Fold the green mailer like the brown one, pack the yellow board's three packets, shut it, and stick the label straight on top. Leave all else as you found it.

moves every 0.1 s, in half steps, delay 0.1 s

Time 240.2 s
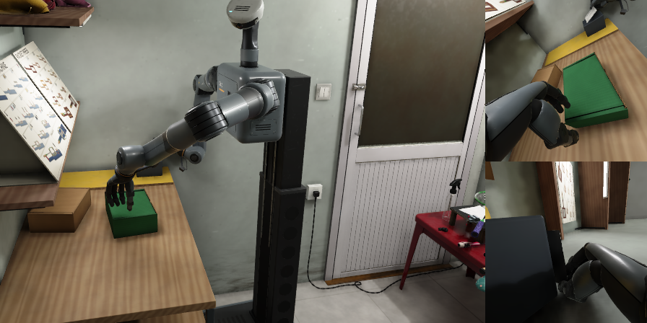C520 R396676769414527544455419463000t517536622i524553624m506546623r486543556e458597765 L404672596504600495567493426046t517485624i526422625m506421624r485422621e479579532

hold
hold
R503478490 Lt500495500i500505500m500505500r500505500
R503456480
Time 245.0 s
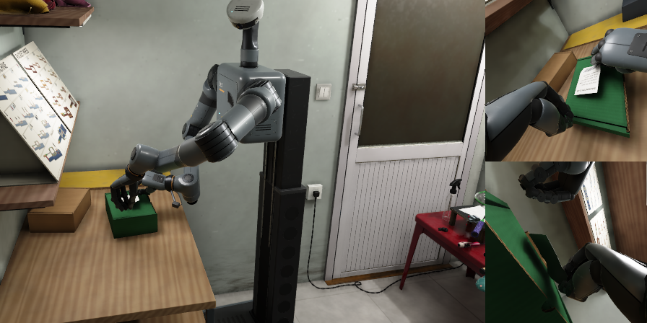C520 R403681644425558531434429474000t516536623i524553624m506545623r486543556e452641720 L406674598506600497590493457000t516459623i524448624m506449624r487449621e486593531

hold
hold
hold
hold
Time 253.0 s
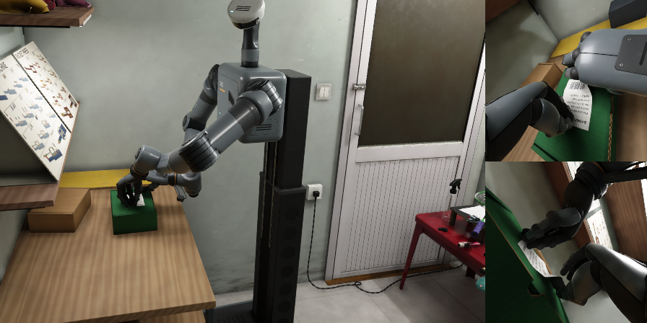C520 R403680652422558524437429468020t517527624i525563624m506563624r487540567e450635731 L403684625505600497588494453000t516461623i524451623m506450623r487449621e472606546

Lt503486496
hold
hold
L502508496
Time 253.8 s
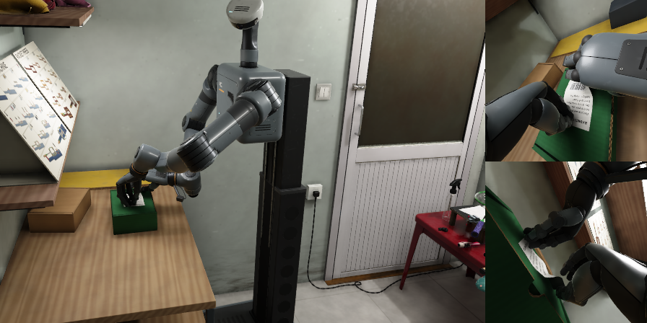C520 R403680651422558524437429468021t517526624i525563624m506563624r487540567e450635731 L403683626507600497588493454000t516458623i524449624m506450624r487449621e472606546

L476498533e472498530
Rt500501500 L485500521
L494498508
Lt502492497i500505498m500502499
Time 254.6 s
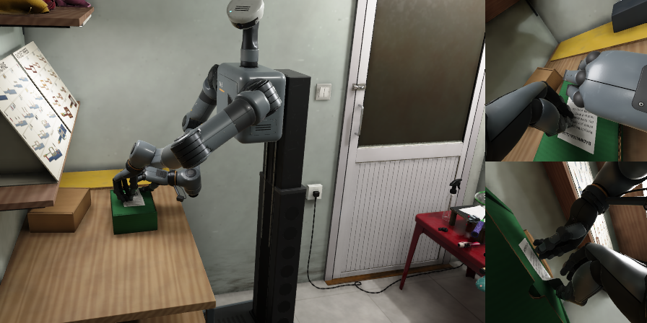C520 R403680651422558524437429468020t517526624i525563624m506563624r487540567e450635731 L398682632506600497588493454000t516459623i524449625m506449625r487449621e467605552

hold
hold
L500508500
L500518502500498500500m500501500
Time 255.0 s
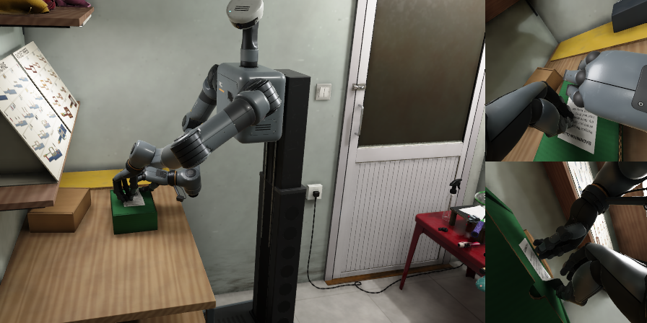C520 R403680652422558524437429468020t517526624i525563624m506563624r487540567e450635731 L398682632506600497588493454000t516460623i524449625m506449624r487449621e467605551

L500524504
L502528504
L504530502
Lt502491497i500501499m500501500
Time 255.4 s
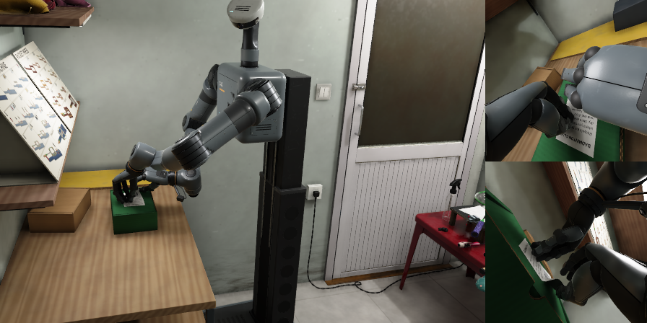C520 R403680651422558524437429468020t517526624i525563624m506563624r487540567e450635731 L398684633505600497589494454000t515461623i524452623m506451623r487449621e467607553

L504532500t503486495i500504498
R496502504
R499502510 Lt503486496
R501502514
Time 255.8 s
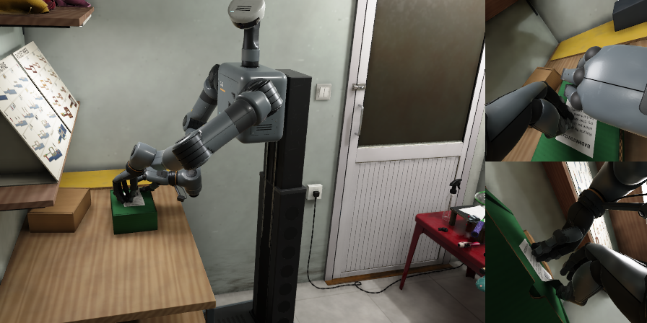C520 R403680652422558524437429468020t517526624i525563624m506563624r487540567e450635731 L398684633505600497589494454000t515461623i524452623m506451623r487449621e466607553

R503502518
R503500520 Lt503487496
R501500516t496499499
Rt497500499
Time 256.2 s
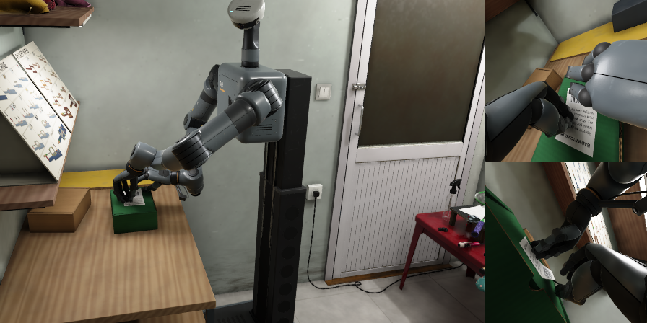C520 R405680654422558523437429468020t520527624i525563624m506563624r487540567e451634734 L398684634505600497588494454000t515459623i524451623m506451623r487449621e466607553

Rt499502500
Rt500504500 L504530492500498498500
hold
hold
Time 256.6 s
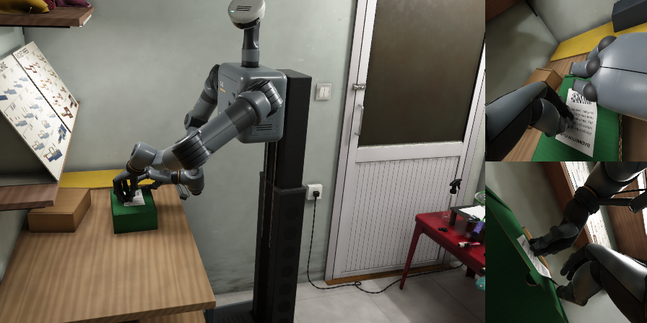C520 R405680656422558524437429468019t516528623i525563624m506563624r487540567e451634734 L398684634505600497589494454000t515459623i524451623m506451623r487449621e466608553

hold
hold
R492502498
R492504498
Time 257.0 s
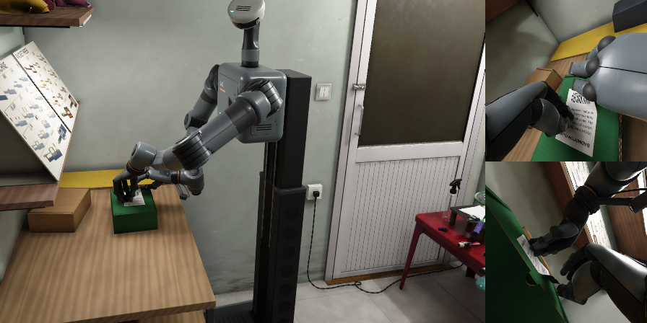C520 R405680656422558524437429468016t516530623i525563624m506563624r487540567e451634734 L398684634505600497589494454000t515459623i524451623m506451623r487449621e467608553

hold
hold
hold
R501502510
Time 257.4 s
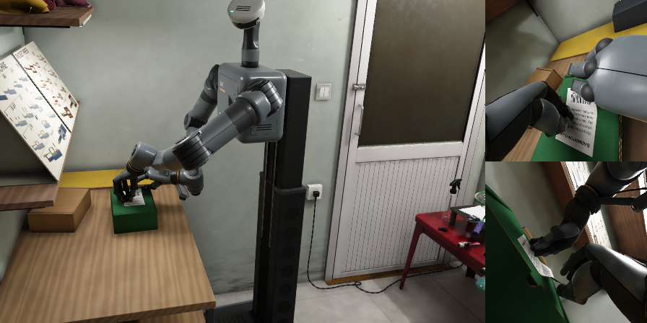C520 R405680655422558524437429468016t516530623i525563624m506563624r487540567e451634734 L398684634505600497589494454000t515459623i524451623m506451623r487449621e467608553

R507502520
R510502527
R509502525e499488518
R503502514
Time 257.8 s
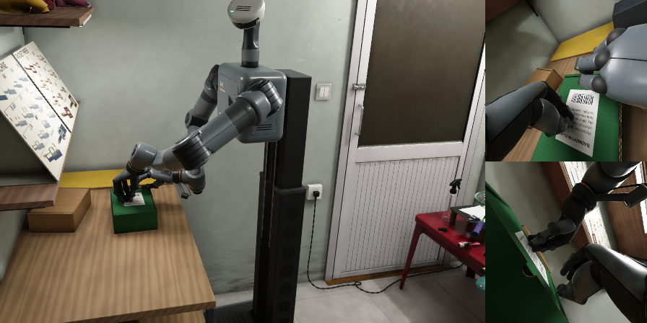C520 R407680659422558524437429468016t516530623i525563624m506563624r487540567e452632737 L398684634505600497589494454000t515459623i524451623m506451623r487449621e467608553

hold
hold
R495478512 L502512492
R496456526t500497500i500504500m500504500 L502496496
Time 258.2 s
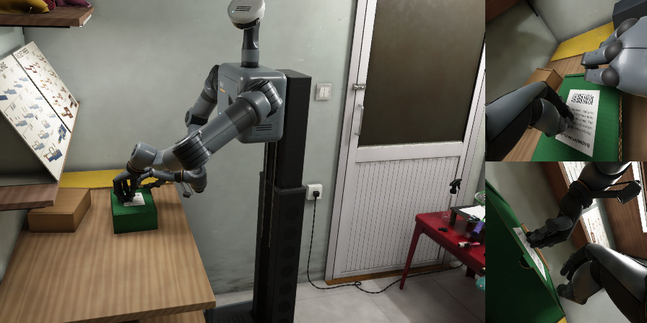C520 R408680661422558524437429468016t516530623i525563624m506563624r487540567e452631738 L398684634505600497589494454000t515459623i524451623m506450623r487449621e467608553

R502450538t500491500i501510500m500510500 L493492520498504498500
R507454545t500486500i501515500m500515500 L485492545500510500500
R511456551t500482500i502517500m500517500 L483496559500512500500e467494544
R509464547t500482500i502517500m500517500 L485504555500510500500e471496544
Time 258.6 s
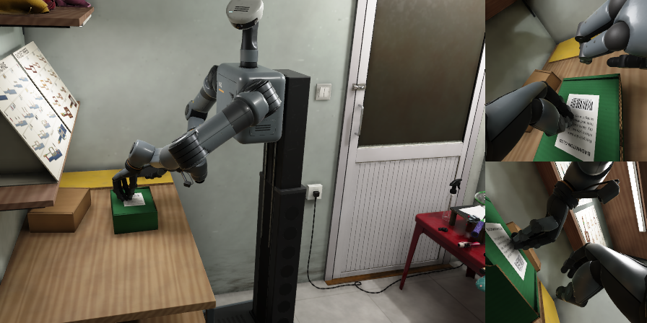C520 R408670668422559524437429468032t516523623i526571624m506572624r487540567e452624747 L396683637506600496587493452000t515458623i524450624m506449624r487449621e464607556

R506480528 L490516533500506500500
R502494508 L495524510
L500520498t503491497i500504499m500501500
Lt503488496i500505499
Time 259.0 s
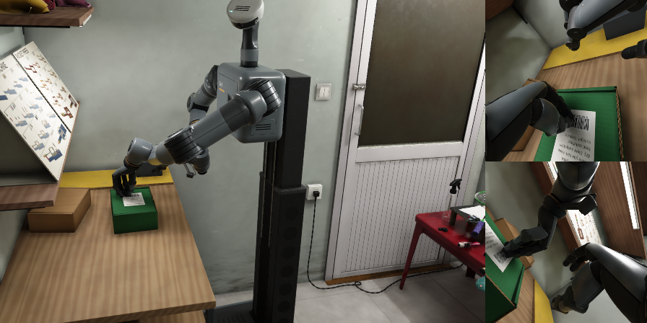C520 R409665675422558524437429468066t516506623i527588624m506588624r487540567e453617753 L394684646506600496585493447000t515459623i524451623m506451623r487449621e460607563

L502514496i500505498m500502499
L504508496
L516500501
L532494504500500500500
